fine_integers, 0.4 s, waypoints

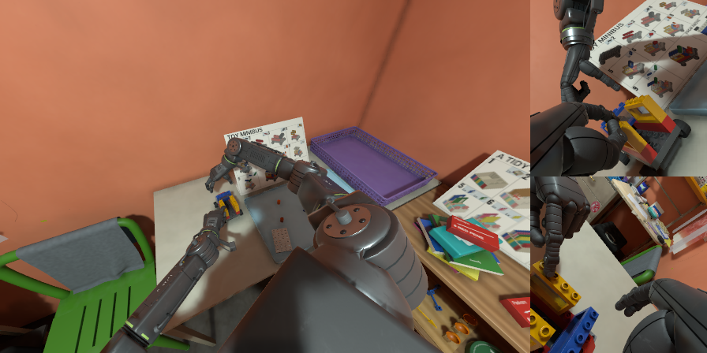R 587 -339 871, 14 -3 -99, 35 94 2, 80, tips 13 -8 104, 20 83 105, 5 86 105, -8 33 56, -18 32 51. L 483 -245 822, 33 -35 -88, -61 64 -48, 0, tips 28 -66 79, 24 -92 102, 4 -34 54, -8 -32 49, -18 -31 46. Base. Head -50 44. Camera 107 -65 1427, 47 -55 -69, -76 -65 0
58746,-33880,87148,5304,29540,-148,7962,1278,-790,10405,2014,8304,10547,543,8560,10543,-803,3340,5578,-1794,3250,5055,48316,-24541,82177,-10698,26759,-6798,0,2784,-6583,7914,2435,-9235,10176,435,-3412,5351,-845,-3184,4927,-1833,-3144,4613,0,0,0,-8681,7607

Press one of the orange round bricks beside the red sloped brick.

53187,-38597,87381,6834,27138,-476,4431,1287,1096,10465,2015,6365,10528,542,6569,10538,-806,3340,5582,-1777,3252,5066,48354,-24470,81903,-10751,26789,-6637,0,2775,-6620,7964,2246,-8356,10499,434,-3414,5344,-834,-3149,4940,-1806,-3149,4602,-5,1,-4,-8675,7607
